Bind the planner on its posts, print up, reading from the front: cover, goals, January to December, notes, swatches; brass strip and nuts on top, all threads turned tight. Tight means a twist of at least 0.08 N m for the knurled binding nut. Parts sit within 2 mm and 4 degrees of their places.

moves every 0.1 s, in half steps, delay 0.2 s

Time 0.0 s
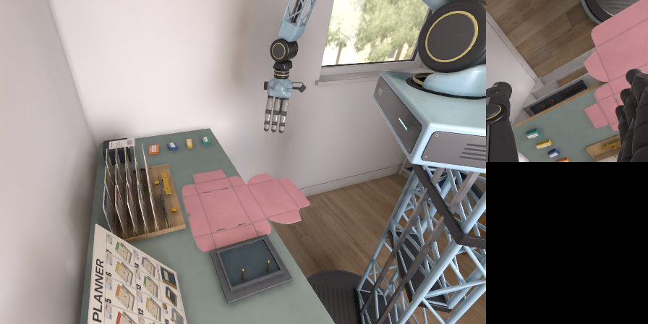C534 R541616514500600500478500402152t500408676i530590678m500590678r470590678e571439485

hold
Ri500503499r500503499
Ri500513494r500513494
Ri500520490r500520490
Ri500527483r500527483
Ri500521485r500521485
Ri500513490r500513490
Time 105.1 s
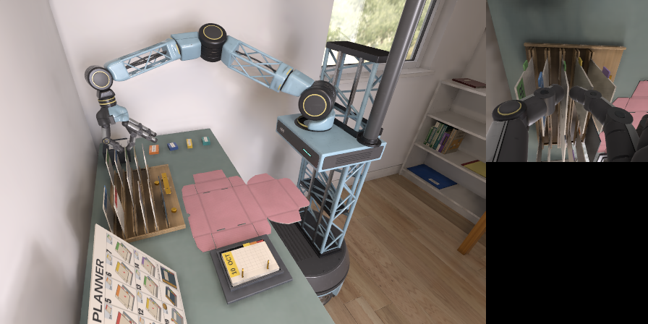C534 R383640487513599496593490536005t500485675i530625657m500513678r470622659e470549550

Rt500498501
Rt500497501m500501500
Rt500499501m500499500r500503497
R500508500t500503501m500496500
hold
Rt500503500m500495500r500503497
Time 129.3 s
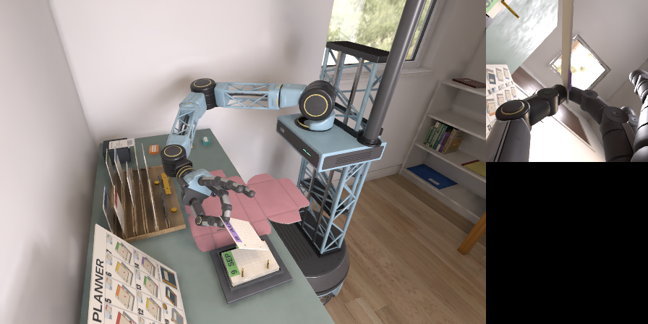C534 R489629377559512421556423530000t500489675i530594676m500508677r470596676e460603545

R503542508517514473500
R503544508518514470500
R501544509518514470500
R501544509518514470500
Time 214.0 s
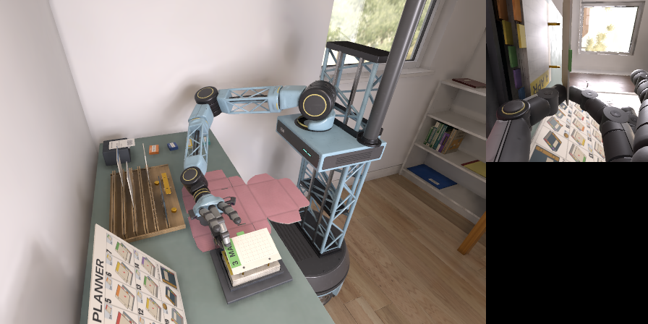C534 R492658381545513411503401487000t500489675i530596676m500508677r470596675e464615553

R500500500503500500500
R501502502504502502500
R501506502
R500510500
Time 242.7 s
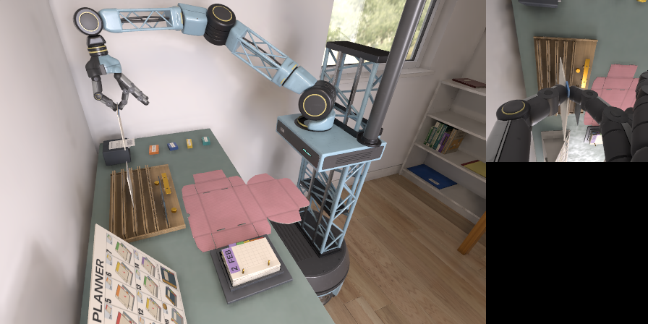C534 R384596490513599496592490537000t500489675i530606672m500509678r470603674e477532547

R566498428483494490500t500507497m500487495e510498520
R573498420482494488500t500505498m500490496e508502521
R573500420481494487500t500504498m500492496
R574500422481494487500i500502499m500493497r500506496
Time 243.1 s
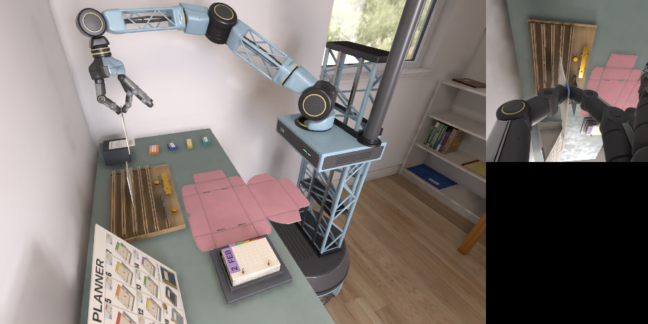C534 R394596479518598488591488540000t500489675i530607671m500509678r470603674e479531550

R573500420479492488500t500503499i500504497m500494498r500508495
R572500419479492488500i500505497m500495498r500510493
R573502420479494488500t500503499i500506496r500509493
R573504420481494487500t500503499i500506495m500495498r500507494e491526514
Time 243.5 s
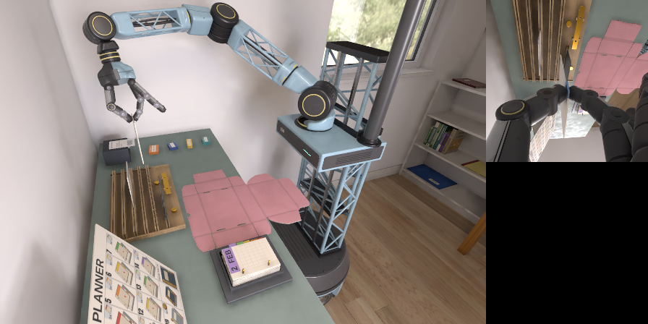C534 R410596462526593476588487546000t500488676i530608670m500510678r470607671e480531552

R572506421481494487500i500505496m500496498r500508494e487530512
R570508420478494486500i500502498
R573508420478494486500t500502499i500499501r500508494
R573510420479494488500i500498501m500496499
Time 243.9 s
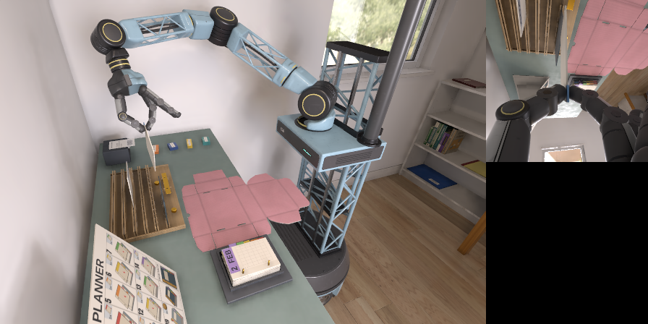C534 R425597444535587466584486552000t500488676i530615665m500510678r470611668e478536554

R572510419479494488500r500506495
R573510420479494488500i500500499
R573512420479494488500
R572512419481494487500i500502499
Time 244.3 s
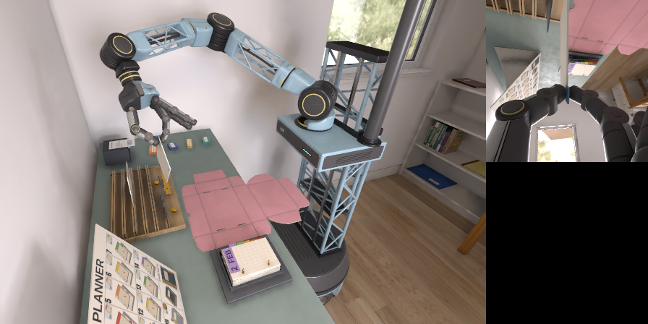C534 R441599427544578456581487558000t500487676i530613666m500510679r470615665e474542554

R572512419481492487500
R573512420479494488500
R573512420480494490500
R573512420480494490500
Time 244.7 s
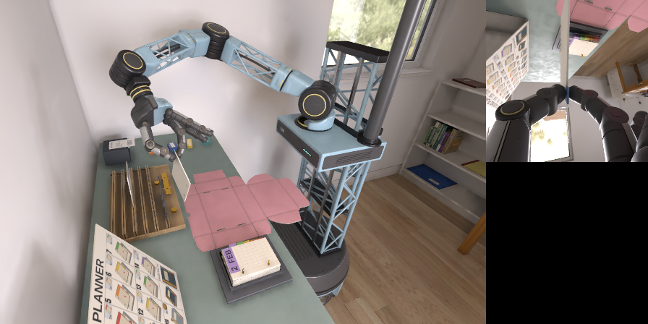C534 R457602410553567448576488563000t500487676i530615665m500510679r470614666e469551550

R572512419479494488500
R572512419479494488500
R572512419479494488500
R574514418479494488500
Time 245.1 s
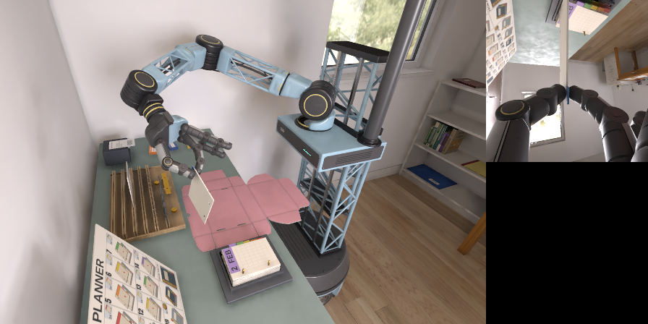C534 R470604395560557443573491568000t500487676i530615665m500510679r470614666e464560544

R566512428482496488500e476580456
R556510440486496491500e479588461
R537508459489498495500e487562472
R516504481e495532489
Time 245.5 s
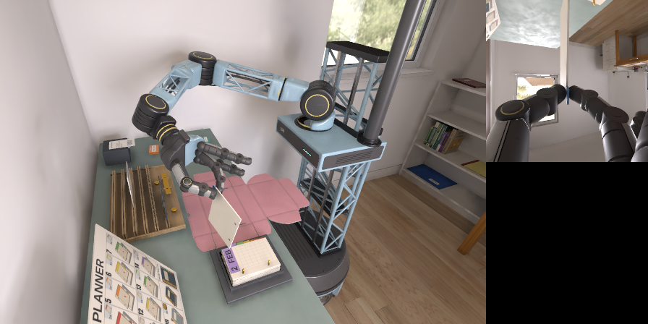C534 R485606378567543439569494572000t500487676i530615665m500510679r470614666e459574534

R505500497e499510498
Re500500500
hold
R500498500t500507497m500489495r500505496
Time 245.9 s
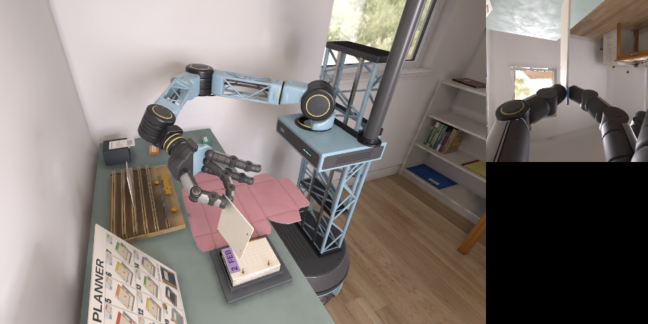C534 R490607373568539438568496573000t500487676i530615665m500510679r470614666e457582531

Rt500514494i500497502m500479490r500503498
R500502500501502494500t500520490i500494504m500470483r500499500
R500512503506506488500t500520490i500492505m500470483r500496503
R499520506512508482500i500492505r500493505
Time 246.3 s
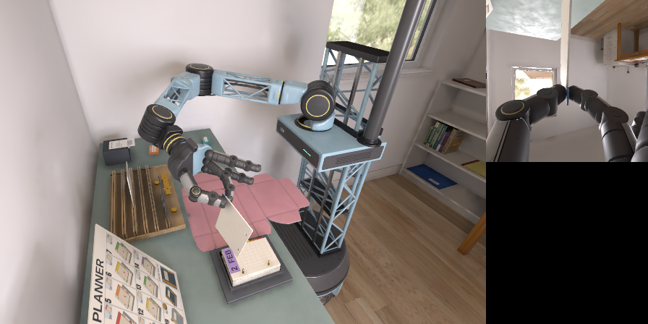C534 R490607373568539438569496573000t500488675i530614665m500509678r470616665e457582531

R500526507514512475500i500492505m500470483r500492505
R502528506516514471500i500492505r500495504
R500530507518514470500i500493504r500495503
R500530507518514470500r500495503
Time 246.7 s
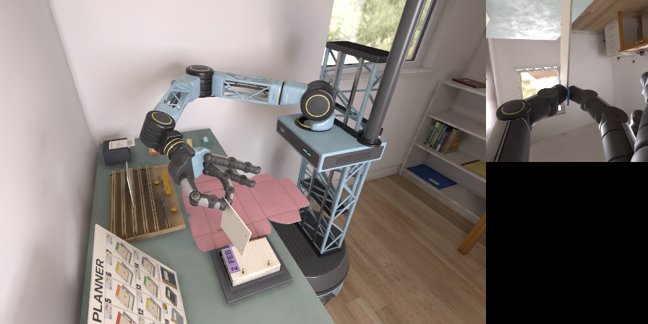C534 R490611373569535436572482567000t500489675i530605671m500508678r470609669e457585532

R499530508518514470500r500497502
R499530508516514471500i500498501r500497501
R500530507516512471500
R500532507518512470500
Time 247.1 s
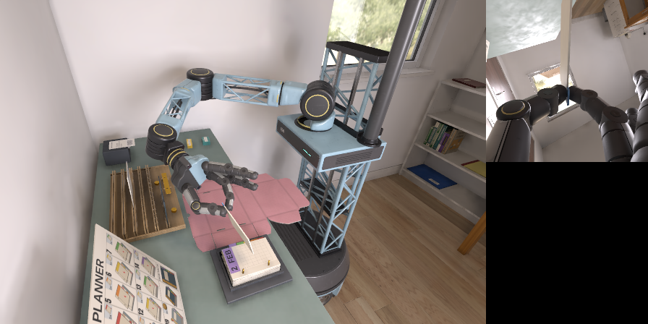C534 R490617375569528433571457556000t500489675i530598675m500508678r470604673e458589536

R500532507518514470500i500499500r500496502
R501534509518514470500r500495502
R500536510518514470500i500499500r500495502
R501538509516514471500i500498501r500496501
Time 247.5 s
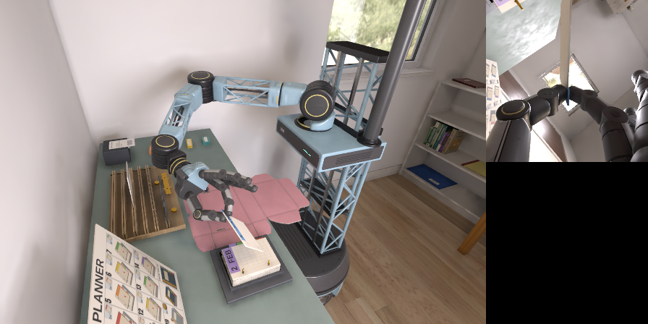C534 R490624376568522430564436542000t500489675i530597676m500508678r470601674e458593539

R501538509517514473500
R500540510519514472500
R501542512518514470500
R501542512518514470500
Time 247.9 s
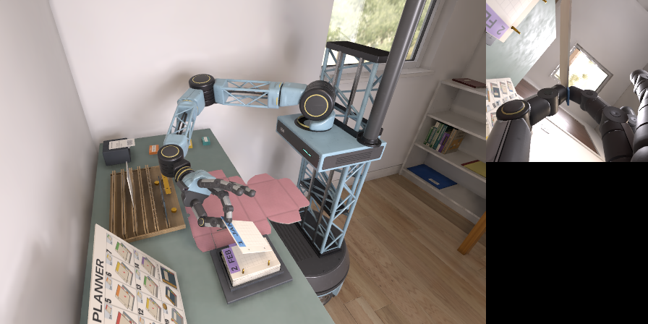C534 R490631378564517425552418526000t500489675i530595676m500508678r470594676e459598543

R501544512516514471500
R500544510517514473500
R500544510518514470500e505512514
R503542510518514470500
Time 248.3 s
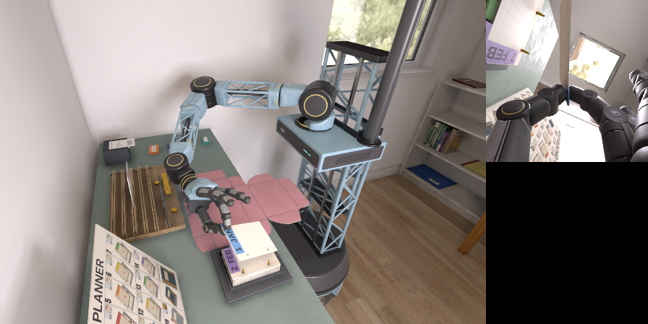C534 R490642381558513420532405508000t500489675i530594677m500508678r470594676e461604548

R501544512518514470500
R500538510516512474500
R500530507513510481500
R502520503508506487500
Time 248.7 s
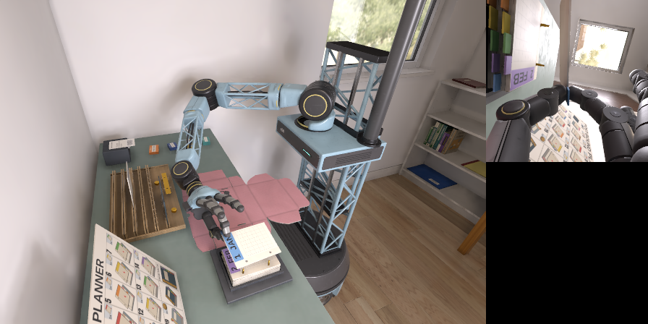C534 R490650383553511416512401494000t500489675i530594677m500508678r470594676e462606550

R502510503
R501502502502500499500
R500498500
hold
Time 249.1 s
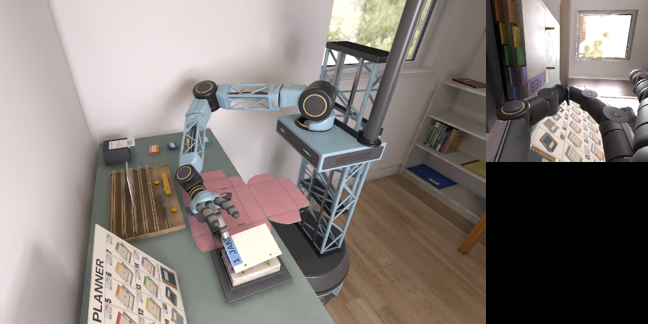C534 R490655384550511414501401488000t500489675i530594677m500508678r470594676e463608552

R500502500500502500500
R502504503498506501500
R502506503498510501500
R502506503498510501500
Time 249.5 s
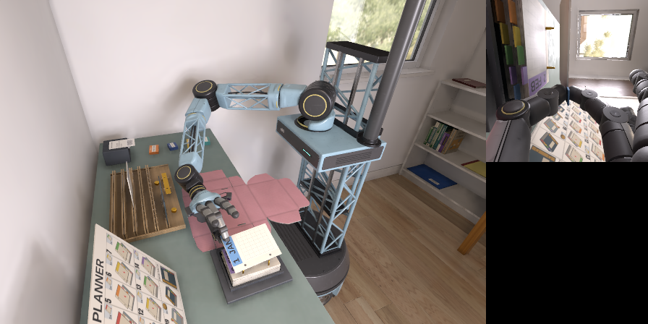C534 R490655384550512414501401487000t500489675i530594677m500508678r470594676e463608552

R502506503498508501500
R502504503498506501500
R501502502498504501500
hold
